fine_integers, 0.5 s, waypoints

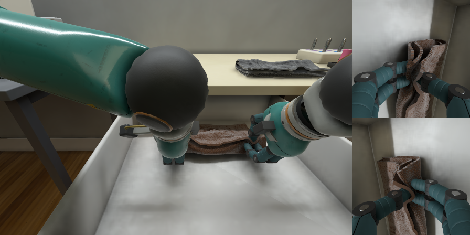R 463 -179 699, 63 0 -78, -78 -1 -63, 0, tips 0 -7 141, 12 8 144, -12 7 144. L 462 5 698, 63 -1 -78, 78 1 63, 1, tips 0 10 142, 12 -9 143, -12 -8 143. Base. Head 0 30. Camera 185 0 927, 87 0 -50, 0 -100 0
46279,-17860,69925,-18388,18257,-6492,0,0,-731,14140,1152,765,14385,-1151,713,14391,46154,474,69805,18241,18285,6269,114,0,972,14197,1151,-861,14344,-1151,-843,14325,0,0,0,-2,5224

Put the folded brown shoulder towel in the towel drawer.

44642,-17867,69076,-18500,18368,-6346,0,0,2352,11823,1152,-1891,12807,-1151,-1920,12815,44546,490,68929,18351,18397,6128,0,0,-2351,11764,1152,1842,12784,-1151,1724,12871,8,1,0,15,5210
